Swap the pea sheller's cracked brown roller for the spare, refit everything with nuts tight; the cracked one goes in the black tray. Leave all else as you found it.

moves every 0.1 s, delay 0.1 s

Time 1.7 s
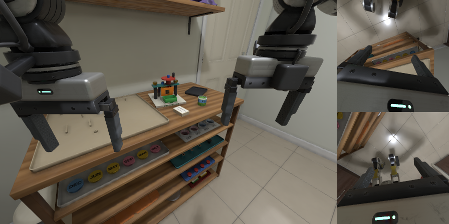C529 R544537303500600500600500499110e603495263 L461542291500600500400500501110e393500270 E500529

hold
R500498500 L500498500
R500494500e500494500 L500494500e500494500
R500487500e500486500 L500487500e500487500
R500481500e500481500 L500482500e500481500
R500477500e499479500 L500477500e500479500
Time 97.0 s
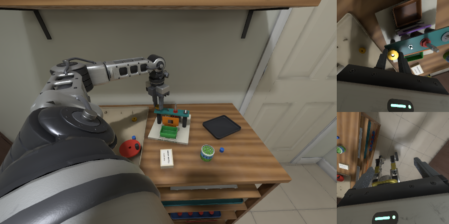C537 R591536240500600500560500420110e595493169 L486594384500600500581500441029e430537338 E553537

L500500500500444500500
L500500500500446500500
L500500500500447500500
L500500500500447500500
L500500500500447500500
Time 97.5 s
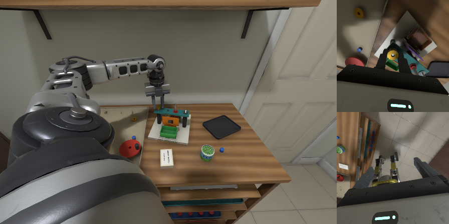C537 R591536240500600500560500420110e595493169 L486594384500600500593500536029e430536338 E553537

L500500500500447500500
L500500500500447500500
L500500500500447500500
L500500500500448500500
L500500500500456500500
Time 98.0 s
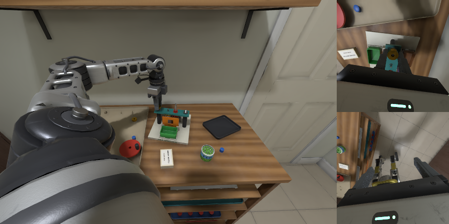C537 R591536240500600500560500420110e595493169 L486594384500600500531500595029e430536338 E553537

L500500500500466500500
L500500500500481500500
L500500500500493500500
hold
hold
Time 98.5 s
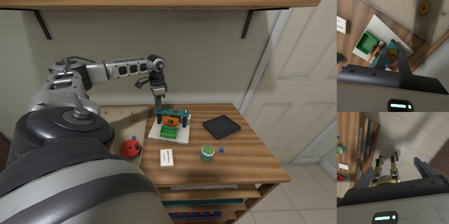C537 R591536240500600500560500420110e595493169 L486594384500600500470500595029e430536338 E553537

L500500500500514500510
L500500500500529500507
L500500500500541500500
L500500500500549500500
L500500500500553500500
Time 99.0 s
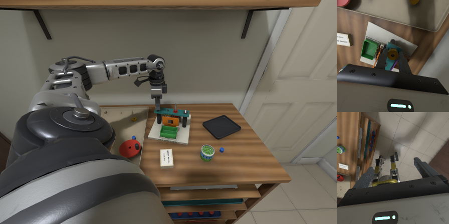C537 R591536240500600500560500420110e595493169 L486594384500600500498500600029e430536338 E553537

L500500500500554500500
L500500500500554500500
L500500500500554500500
L500500500500554500500
L500500500500554500500
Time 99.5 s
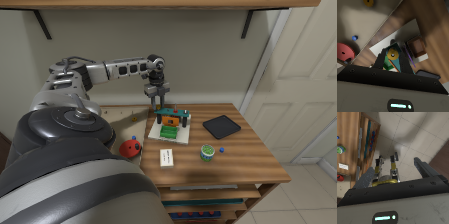C537 R591536240500600500560500420110e595493169 L486594384500600500588500548036e430536338 E553537

L500500500500554500500
L500500500500554500500
L500500500500554500500
L500500500500554500500
L500500500500554500500
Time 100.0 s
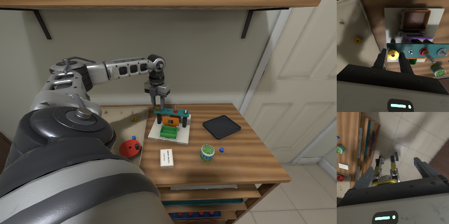C537 R591536240500600500560500420110e595493169 L486594384500600500587500450036e430536338 E553537

L500500500500554500500
L501500500500554499500
L501500500500554499500
L500500500500554500500
L499500500500554500500
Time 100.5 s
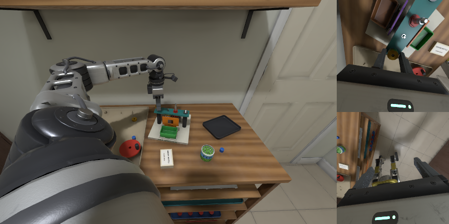C537 R591536240500600500560500420110e595493169 L486594384500600500504500400036e430537338 E553537

L500500500500553500500
L500500500500552500500
L500500500500545500500
L500500500500533500464
L500500500500506500500
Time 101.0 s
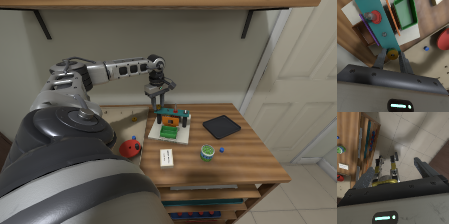C537 R591536240500600500560500420110e595493169 L486594384500600500420500439036e430537338 E553537

L500500500500479500500
L500500500500460500500
L500500500500451500500
L500500500500447500500
L500500500500446500500
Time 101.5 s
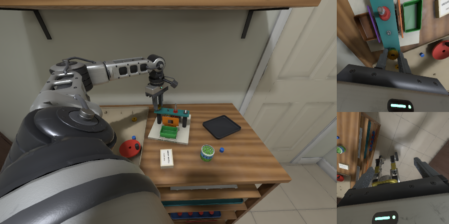C537 R591536240500600500560500420110e595493169 L486594384500600500442500419028e430537338 E553537

L500500500500446500500
L500500500500446500500
L500500500500446500500
L500500500500446500500
L500500500500446500500
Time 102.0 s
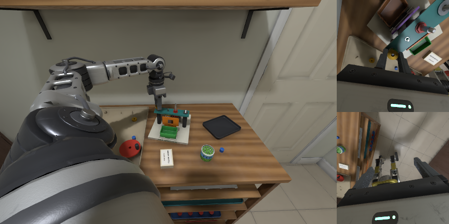C537 R591536240500600500560500420110e595493169 L486594384500600500538500407028e430537338 E553537

L500500500500446500500
L500500500500446500500
L500499500500446500500
L500499500500446500500
L500499500500446500500
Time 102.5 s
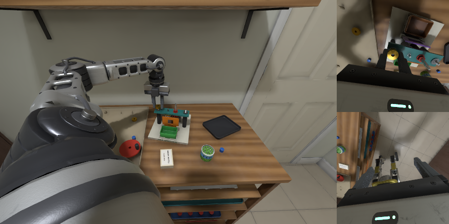C537 R591536240500600500560500420110e595493169 L486594384500600500600500493028e430537338 E553537

L500499500500447500500
L500499500500446500500
L500499500500446500500
L500499500500446500500
L500499500500446500500
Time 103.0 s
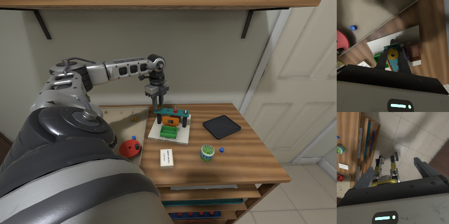C537 R591536240500600500560500420110e595493169 L486594384500600500567500574028e430537338 E553537

L500499500500448500500e499497501
L500500500500455500500
L500500500500465500500
L500498500500481500500
L500494500500494500500
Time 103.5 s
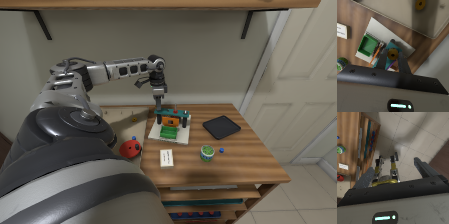C537 R591537240500600500560500420110e595493169 L486595384500600500476500597028e430537338 E553537

hold
hold
hold
L500492500
L501482499500501500500
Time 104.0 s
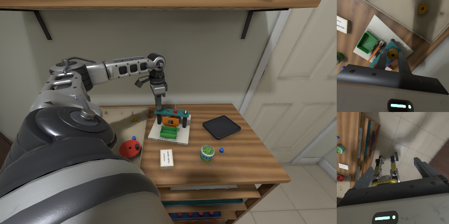C537 R591537240500600500560500420110e595493169 L486593384500600500471500596028e430537338 E553537

L508473496500509500500
L518469493500520500500
L533475487500533500500
L545485482500543500500
L551496480500547500500
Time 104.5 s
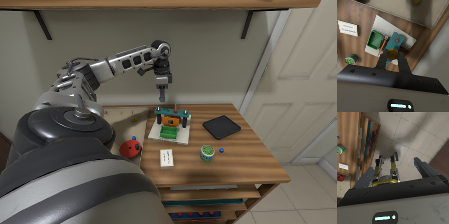C537 R591537240500600500560500420110e595493169 L494580380500600500500500600028e435539341 E553537

L551503479500547500500
L551508479500548500500
L551511480500548500500
L550514480500548500500e539508504
L549516480500548499500e537501503
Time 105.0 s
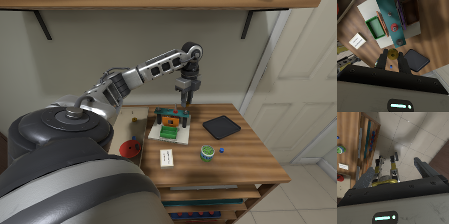C537 R591537240500600500560500420110e595493169 L519581370500600500572500569028e457548346 E553537

L548517480500547499500e539501501
L548519480500547500500
L548521481500548500500
L547522481500548499500
L546523481500548499500
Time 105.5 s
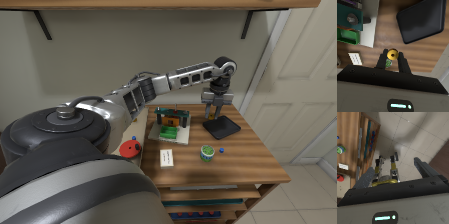C537 R591537240500600500560500420110e595493169 L548592359499600500597501477028e479550346 E553537

L546526482500548499500
L544529482500548499500
L541531484500546499500
L533534487501537499500
L524536490501526499500
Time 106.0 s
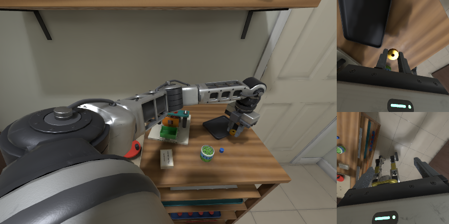C537 R590537240500600500560500420110e595493169 L573607349500600499543500410028e502553337 E553537

L513533495500514499500
L504527499
L500519500
L500511500500500500500
L499505500
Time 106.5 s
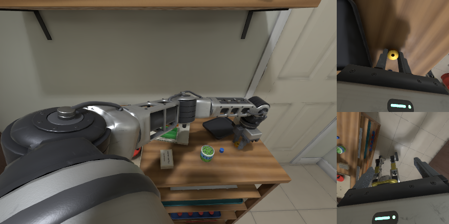C537 R591537240500600500560500420110e595493169 L580622346500600500519500402028e509558331 E553537

hold
hold
hold
L500500500500500500510
hold
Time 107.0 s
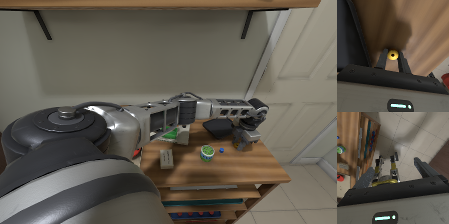C537 R591537240500600500560500420110e595493169 L579624346500600500519500402028e509559330 E553537

hold
hold
L500498500
L501492500
L499483501
L492471504500501500500
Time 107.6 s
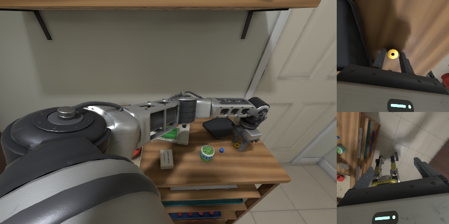C537 R591537240500600500560500420110e595493169 L580621346500600500519500402038e509558331 E553537

L483462507500503500500
L472460512500504500500
L464464516500506501516
L460468519499506501500
L457472519499506500500
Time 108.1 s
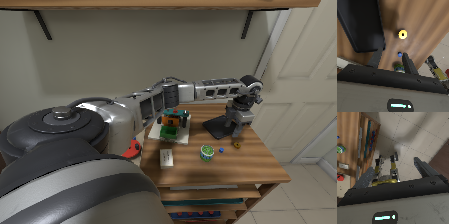C537 R591537240500600500560500420110e595493169 L566602352500600501512501401054e497552340 E553537

L455474520500507500500
L454476521500507500500
L454478521499506501500
L454479521500506501500
L453481521500506501500
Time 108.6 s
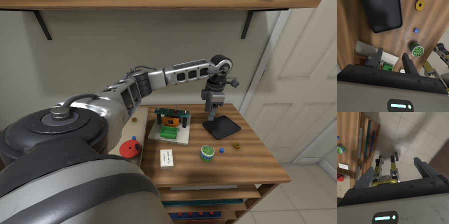C537 R591537240500600500560500420110e595493169 L544590362501600500501500400054e474546347 E553537

L453482521500506500500
L452484522500506500500
L452485522500506500500
L455488520499507501500
L460491518500506501500
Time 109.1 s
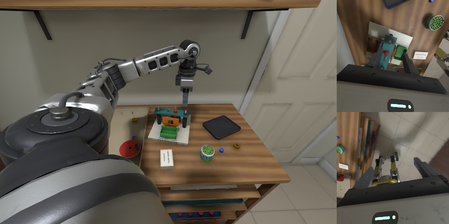C537 R591537240500600500560500420110e595493169 L515579375501600500488500401054e452540347 E553537

L470496514500505500500
L480501509500503500500
L490509505
L497514502
L500512500
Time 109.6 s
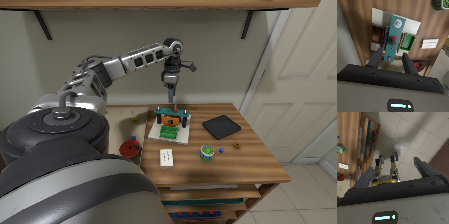C537 R591537240500600500560500420110e595493169 L503580380500600500481500402054e442538344 E553537

L500507500
L500503500500501500500
hold
hold
L500507500
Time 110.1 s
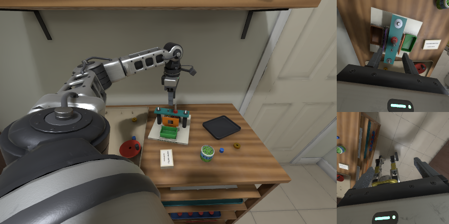C537 R591537240500600500560500420110e595493169 L503583380500600500481500402054e442538344 E553537

L500515499500501500500
L500521499
L500523500
L500524500
L500523500
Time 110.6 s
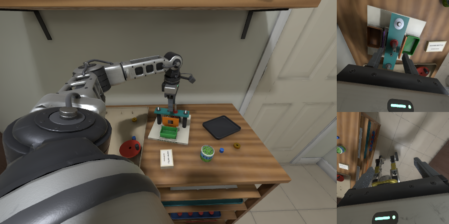C537 R591537240500600500560500420110e595493169 L503592380500600500480500402054e441540343 E553537

L500518500
L500512500
L500506500
L500503500
hold
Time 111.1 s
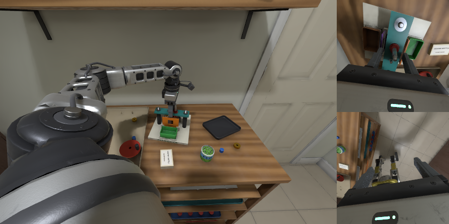C537 R591537240500600500560500420110e595493169 L503600380500600500480500402054e441541343 E553537

hold
L500500500500500500460
L500499500500500500460
L500500500500500500460
L500500500500500500490
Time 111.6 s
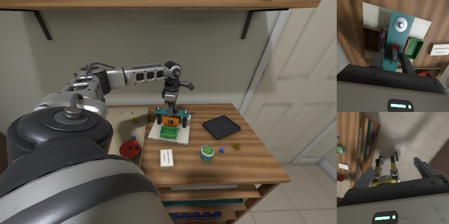C537 R591537240500600500560500420110e595493169 L503600380500600500480500402043e441542343 E553537

L500499500500500500490
L500499500500500500490
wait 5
L500497500
L500494500
L500486500
L500479500
L500474500
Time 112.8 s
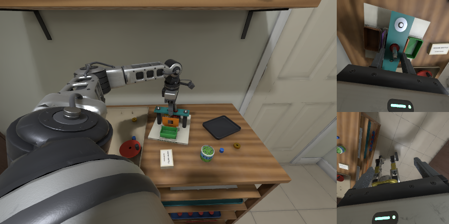C537 R591537240500600500560500420110e595493169 L503598380500600500480500402043e441541343 E553537

L500473500
L500473500
L499474499
L490478498500498500500
L478484497500497500500
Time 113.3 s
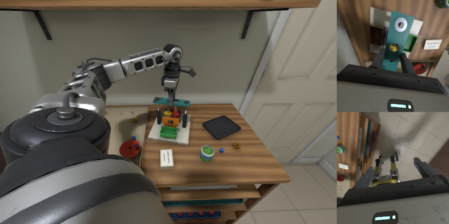C537 R591537240500600500560500420110e595493169 L503584380500600500480500402043e441539343 E553537

L469491496500495500500
L464498494500493500500
L463503494500492500500
L463505494499492500500
L463507495499493500500
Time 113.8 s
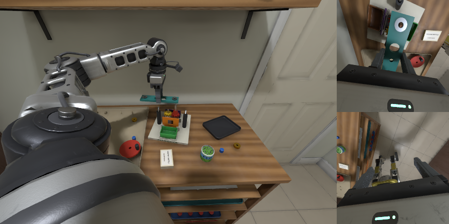C537 R591537240500600500560500420110e595493169 L487579378500600501490501400043e427533337 E553537

L464509495500493501500
L465511494500492501500e477489479
L465513494500492500500e479492479
L466515495500492500500e482491480
L467517495500493500500
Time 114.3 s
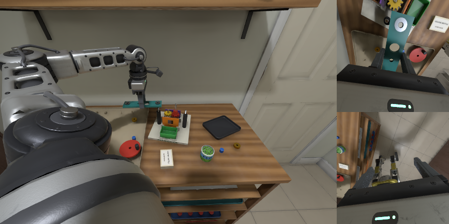C537 R591537240500600500560500420110e595493169 L467585375500600500505500400043e414527325 E553537

L468520496500493500500
L470522496500492500500
L472524496500492500500
L475527496500492500500
L479530497500493500500
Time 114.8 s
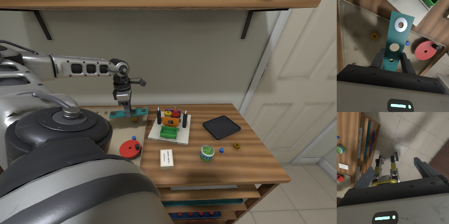C537 R591537240500600500560500420110e595493169 L450597372500600500519500402043e408522317 E553537

L483532498500493501500
L489534498500494501500
L494535499500496500500
L497531499e506509510
L499525500e505509508
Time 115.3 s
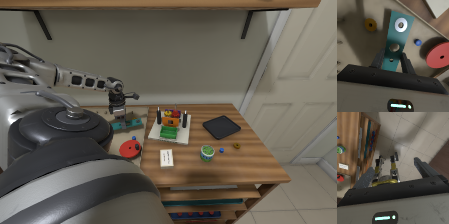C537 R591537240500600500560500420110e595493169 L442613371500600500530500405043e409523319 E553537

L500517500
L500510499
L500504500
hold
hold
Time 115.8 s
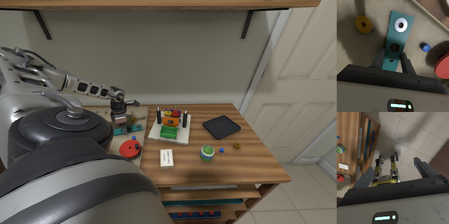C537 R591537240500600500560500420110e595493169 L442623371500600500531500405043e411525322 E553537

hold
L500500500500500500510
hold
hold
hold
L500496500
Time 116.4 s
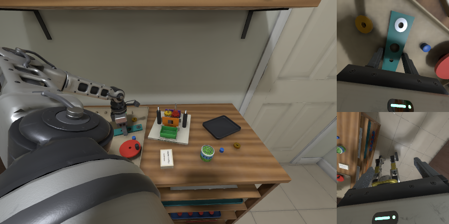C537 R591537240500600500560500420110e595493169 L442624371500600500531500405053e411525322 E553537

L500491500
L504480500
L511467501
L520459502
L530459504
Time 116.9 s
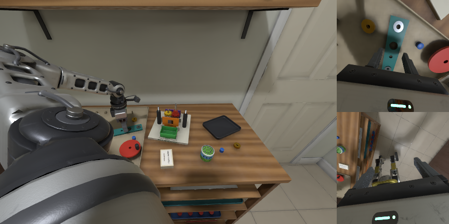C537 R591537240500600500560500420110e595493169 L444615371500600500531500405053e410523319 E553537

L537463505500500500478
L542467505e510510514
L544470505e514515519
L546472506
L547474506
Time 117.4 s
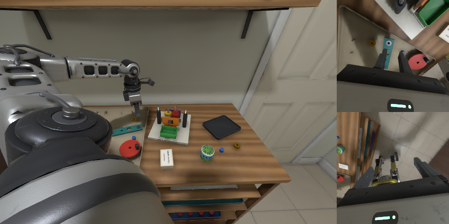C537 R591537240500600500560500420110e595493169 L461596373500600500531500405031e413526324 E553537

L548477505
L549478506
L549479506
L547482506
L544486505
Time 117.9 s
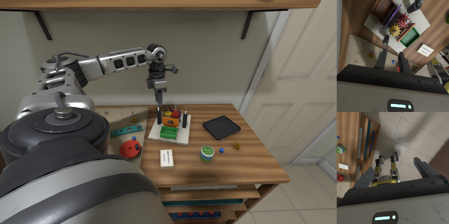C537 R591537240500600500560500420110e595493169 L490582377500600500531500405031e430534338 E553537

L537491504
L527497503
L516504502
L506512501
L501514500
